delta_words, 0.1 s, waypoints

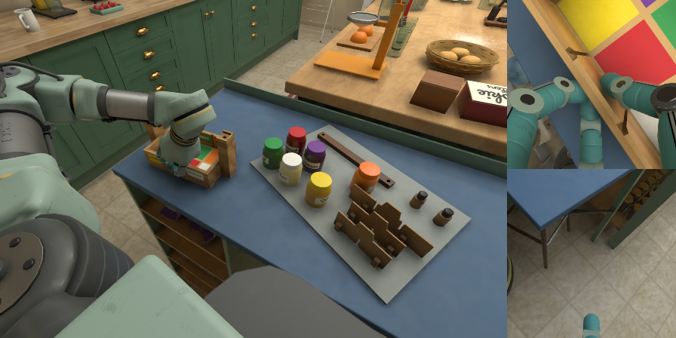R 507 322 -138, -2 56 82, 99 15 -8, 142, tips 0 -82 147, 71 41 147, -71 41 147. L -210 473 468, -39 88 27, 57 0 82, 4, tips 0 16 147, 6 -5 144, -5 -4 146. Base. Head 38 46. Camera 521, 0 72 69, 100 0 0

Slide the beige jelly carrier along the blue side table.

R right 0 tipaway 0 L up 4 cw 1 open 3t500503500i502499500m498499500 B500500500 E496500
